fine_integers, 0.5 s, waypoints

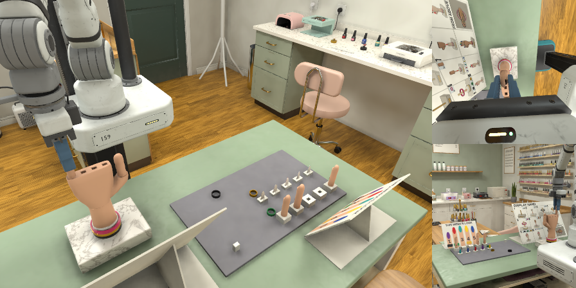R 445 -182 1118, 0 0 -100, -100 1 0, 16. Base. Camera 975 -214 1478, -66 48 -58, 59 81 0
44512,-18208,111837,22108,-22314,60,1645,0,0,0

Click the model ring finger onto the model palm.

44464,-18187,112152,22094,-22284,162,2294,1,4,-6
